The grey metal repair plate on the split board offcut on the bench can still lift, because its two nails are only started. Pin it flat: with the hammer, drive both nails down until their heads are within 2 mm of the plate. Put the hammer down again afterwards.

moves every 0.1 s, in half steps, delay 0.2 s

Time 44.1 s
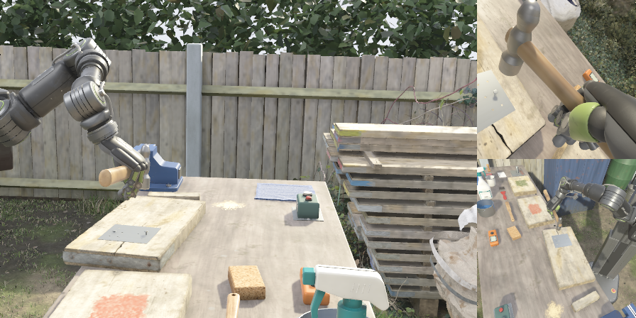C514 R442599560485599498598515512000t516562605i525566613m505541609r489554609l473554598e407534627

R499496503
hold
R494490506
hold
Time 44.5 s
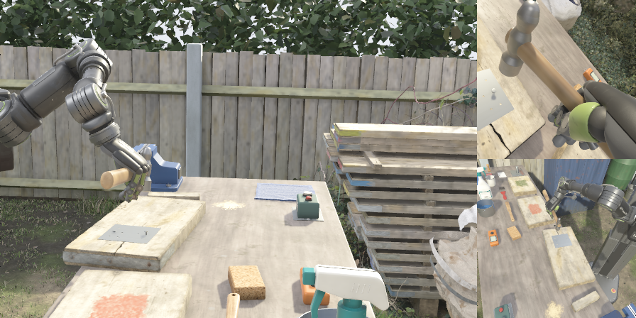C514 R443600559484599498598516512000t516562605i525566613m505541609r489554609l473555598e408535626

hold
R501492509486500497500
R504488517472500494500m500501501
R502486518478500495500
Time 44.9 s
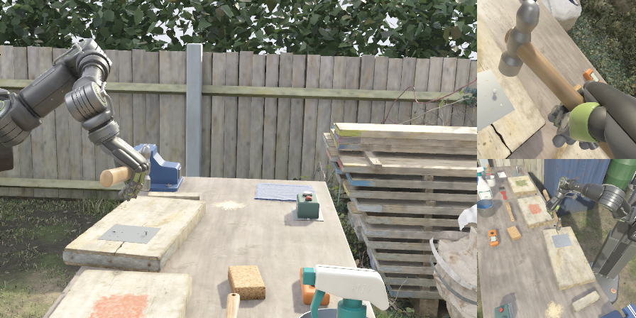C514 R443599560485599495598516511000t516562605i525566613m505540609r489554609l473555598e407535629

R499514510
R502638499501498497500l499501500
R501728497502498499500
R496560498
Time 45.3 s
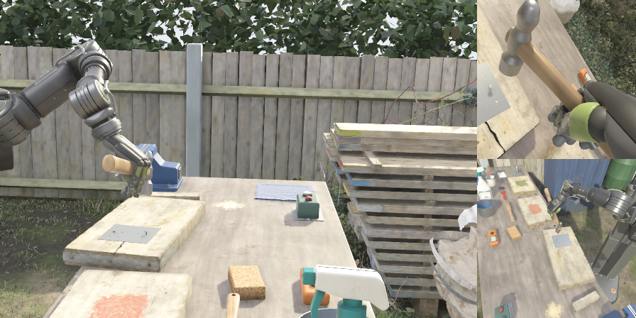C514 R444602562487598483598514510000t517562605i525566613m505541610r489554609l473555598e406536635

R497356502l500503501
R494446509
R489634509
R498554497l500499500
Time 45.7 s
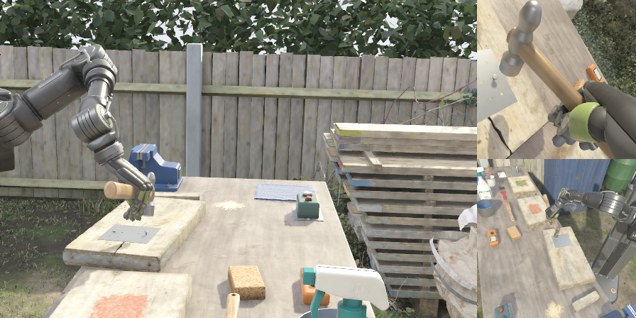C514 R444610562488598483598514511000t517562605i525566613m505541610r489554609l473556599e409538633

R507362493l500499500
R498448504e486482511
R487630513e528528455
R494552502e510508482
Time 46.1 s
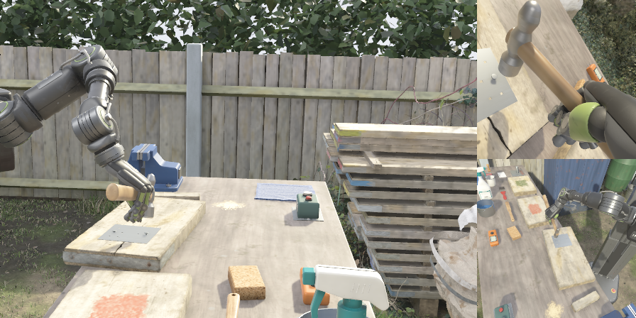C514 R445611561488598483598514511000t517562605i525566613m505541610r489554609l472556599e409537633

R506342494e463462536
R497306502m500497498e457456544
R483408511503502501500e483482514
Rm500498498e501498497
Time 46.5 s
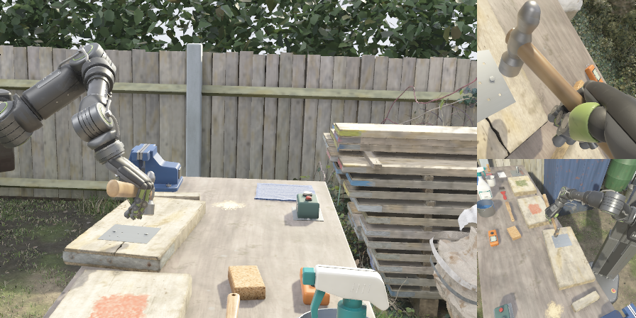C514 R445605560488598483598514511000t517562605i525566613m505541610r489554609l472556599e408537633

hold
Rm500500499
R500494504m500501501
R507494515501500494500
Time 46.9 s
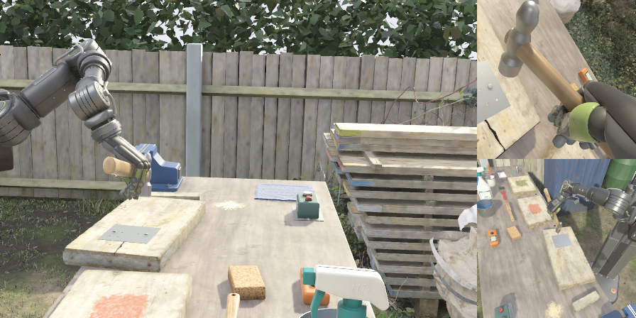C514 R444600561487598484598515510000t516562605i525566613m505539608r489554609l472556599e406535635

R522498524502500492500t507522482
R546506537503502486500
R567508552502504482500
R580510565502504477500
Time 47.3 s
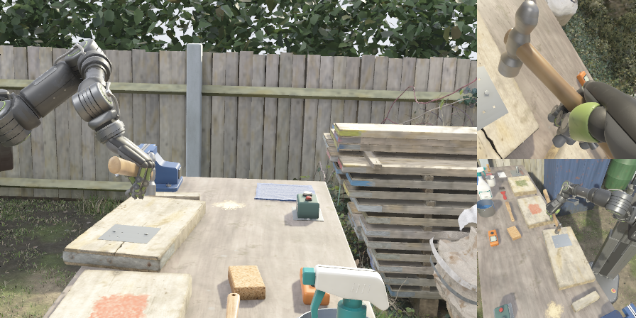C514 R447601564490598484599511510000t516562605i525566613m505540609r489554609l472556599e406535636

R586512570503504475500
R589514575503504472500
R591514574503504472500
R591514574502504470500t507523482
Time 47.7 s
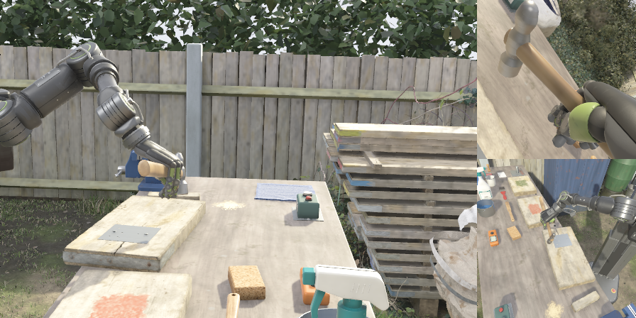C514 R467605579507599485600494506000t516562605i525566613m505540609r489554609l472556599e404538645

R588514574502504470500
R587514575504504469500
R589514578504506469500
R588516577504506469500e511558531
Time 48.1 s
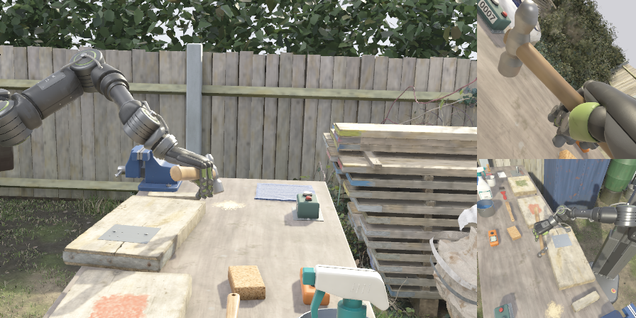C514 R487609594526595485597474504000t516562605i525566613m505540609r489554609l472556599e403544651

R588516577502504470500t507523481e511570531
R586518578502504470500e510578527
R581520574504504469500
R566526562504504473500
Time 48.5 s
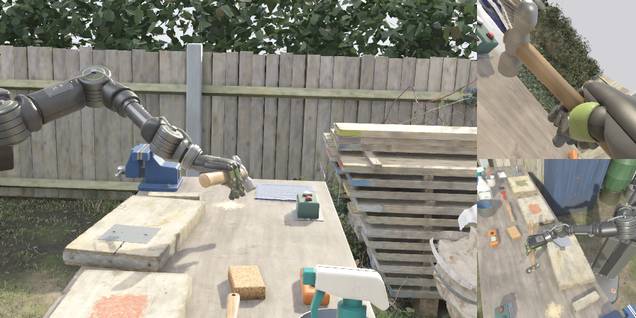C514 R504613608542589484591458500000t516562605i525566613m505540609r489554609l472556599e405553656

R547536546503504479500
R527550528
R511560514502500492500
R501556502
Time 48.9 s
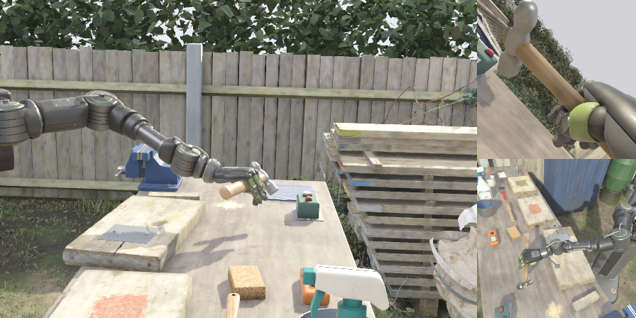C514 R518623621555582484583444497000t516562605i525566613m505540609r489554609l472556599e406574659

R497552499m500501500
R497538499e498548489
R496526500m500501501e497536492
R495514503m500502502e500518496
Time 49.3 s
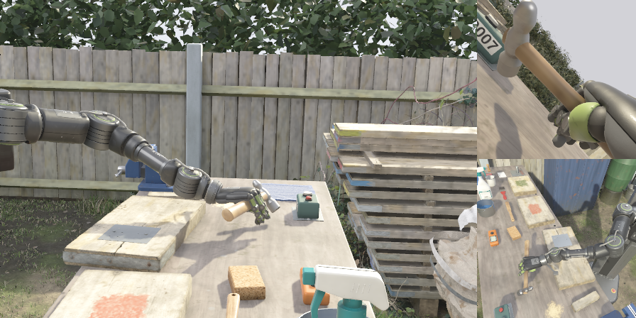C514 R519635621556581484582443497000t516562605i525566613m505540608r489554609l472556599e406586658

R496506500
Rm500501500
hold
hold
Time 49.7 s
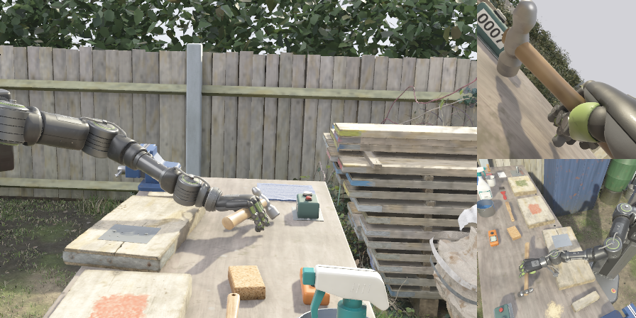C514 R519638621556581484582442497000t517562605i525566613m505541610r489554609l472556599e406589657

Rm501502502
Rm501503502
R496494498
R495492496m499501501
Rm499503502
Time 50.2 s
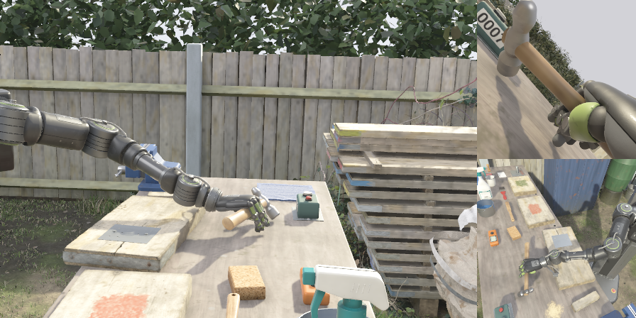C514 R519638621557581484582442497000t516563605i525566613m506540609r489554609l472556599e406589657

Rm500502501
Rm500500499
Rm500501501
R497494502500500500500t504513492i499490498m500501501
R496490500t501501500i500499500
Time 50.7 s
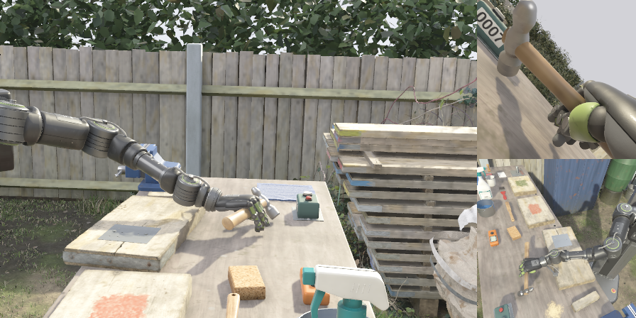C514 R519638620557581484582442497000t516563605i525566613m506540608r489554609l472556599e406588657

R496486500t500499500i499500500m500501500r500501500l500501500
R497484499t499499499i499500500m500503500r500502500l500502500
Rt499501499i499498500m500502501r500501500l500501500
R496490500t499500500i499499500m499504502r500501500l500502500
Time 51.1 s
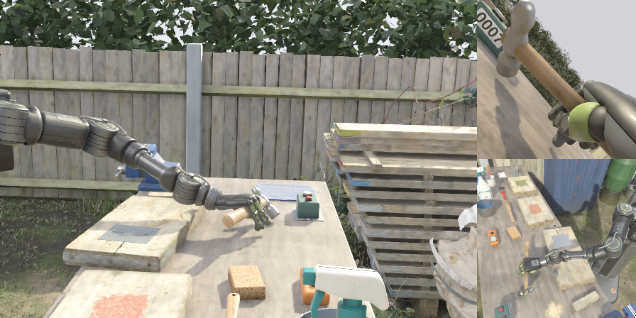C514 R519636621556581483582443498000t517561605i525568614m507539608r489555609l473555598e406587657

R496490500t498496500i499503500m498507502r500504500l500503501
R496488500t498477505i500510500m496522506r500510501l499515501
R494488499t498479506i500504500m497517506r500507502l500510501
R496490500t498467507i500508500m498523507r500508502l500511500
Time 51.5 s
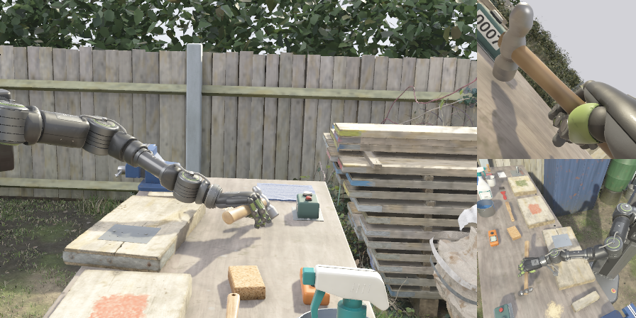C514 R519635621556581483582442498000t518558605i525570614m506543608r489560609l472559599e406586657

R497492499i500504500m501513503l500504500
R498490501t500476501i500510500m501514502r500508500l500508500
R497488499t500484501i500506500m501508501r500505500l500503500
R497480502t500484500i500510500m502510500r500509500l500507499
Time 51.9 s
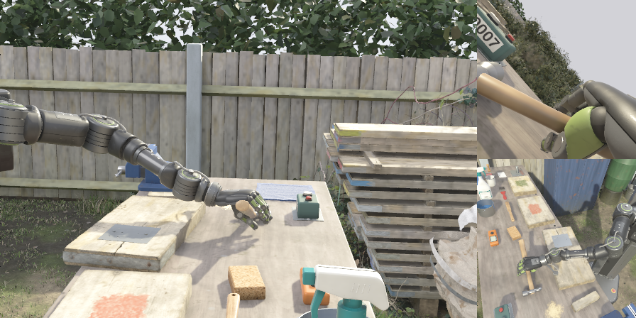C514 R518634620557581484582442497030t515524612i525575614m505565614r488569611l472570599e406585658

R496468500m502508500
R494450502t501496500i500510499m501511500r500511500l499509498
R487432499t501504501i500510499m500510500r500509500l499508498
R473416499t501504501i500510498m500510500r500509500l500509498
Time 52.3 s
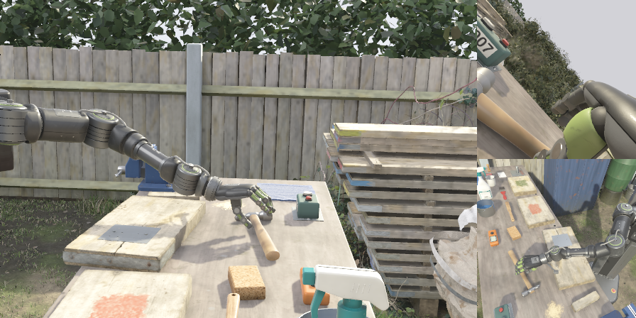C514 R518629620557581484582442497053t515509613i525582614m506575615r488577611l472577598e406582658

R460406500t500502501i500507499m500507500r500506500l500507498e475422524
R448404500i500503500e466422525
R450418499i500499500m500502500e464434521
R460438497i500497501
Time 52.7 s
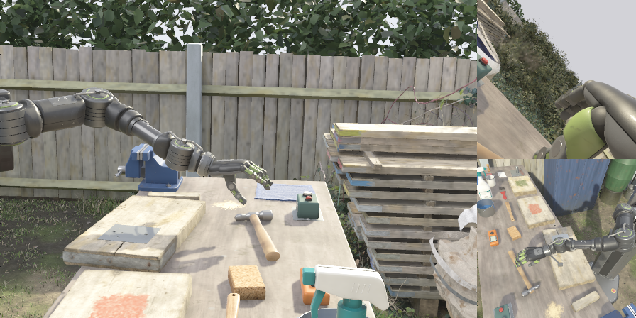C514 R511610621557581484582442497062t516512614i525594612m506587615r488588611l472587596e401564664

R476464499i500497501
R490482499i500496501
hold
hold
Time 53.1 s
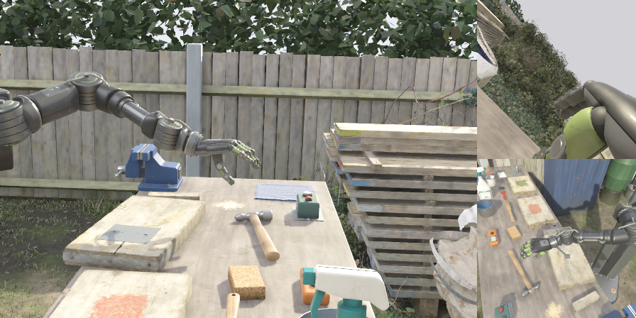C514 R506601620557581484582442497061t516512614i525591612m506588615r488588611l472588595e397557665

Rt500500499i500499500
hold
hold
R498500501
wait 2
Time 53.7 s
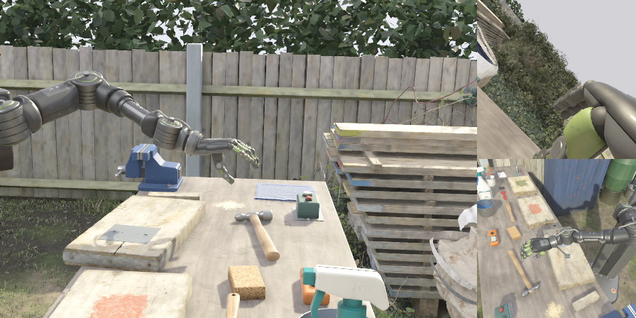C514 R506601620556581484582442497060t516512613i525588613m506588615r488588611l472588595e397557665

hold
hold
hold
hold
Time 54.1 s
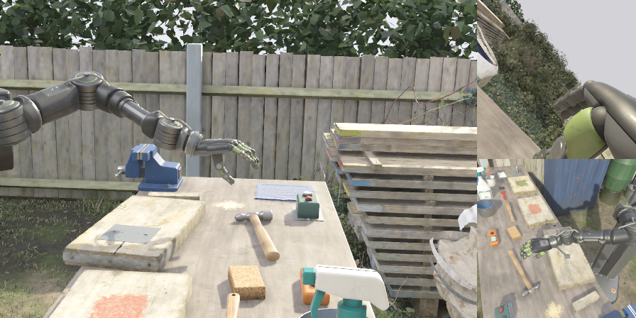C514 R506601620556581484582442497060t516512613i525588613m506588615r488588611l472588595e397557665

hold
hold
hold
hold
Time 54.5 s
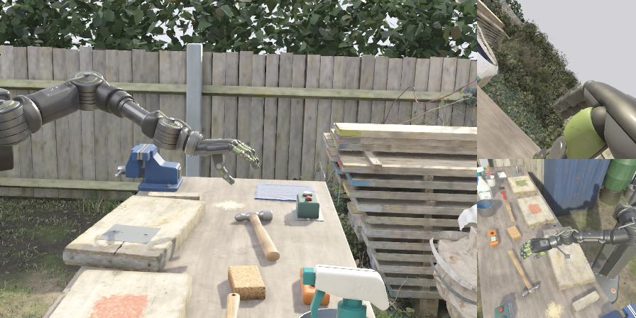C514 R506601620556581484582443497060t516512613i525588613m506588615r488588611l472588595e397557665

done
